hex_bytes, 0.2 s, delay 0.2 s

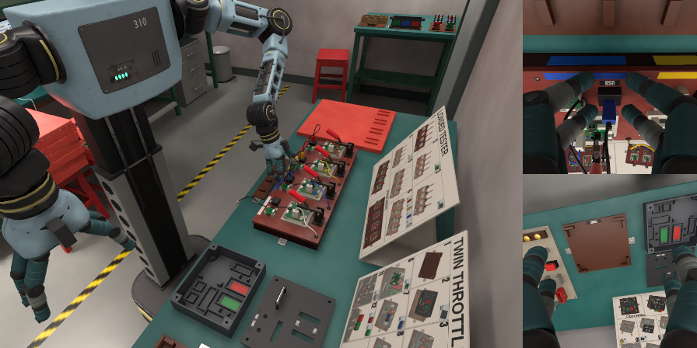R -275 369 250, 0 100 0, 59 0 81, 112, tips 19 -66 131, 19 66 131, -19 66 131, -19 -66 131. L 47 647 780, 31 94 -13, 44 -2 90, 27, tips 18 22 131, 19 -22 131, -19 -20 131, -19 20 131. Base. Camera 707, -3 64 77, 100 5 0

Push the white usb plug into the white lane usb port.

8008008008008008000008008008008008008008008008008008008008B87F2778800800800C22800800800800800800800800800800800800800800800
